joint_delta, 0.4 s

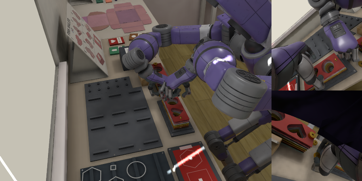R joints 115 39 -75 97 120 -105 -107, 434 -117 7, 2 12 -99, -98 19 0, 7, tips 18 32 106, 18 62 108, 7 44 67, -10 41 59. L joints 153 22 -95 133 76 -90 109, 414 -8 88, 0 2 -100, -100 3 0, 38, tips 16 -11 115, 15 -84 119, 6 -43 74, -10 -40 66. Torso joints 246. Base. Camera 666 669 717, -12 -77 -63, -98 21 -7

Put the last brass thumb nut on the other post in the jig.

R570513524348532492572496t500502499i500497499m500500499r500500500 L492448510477491516491475t502482491i502517488m500500500r500500500 T501 B500500500
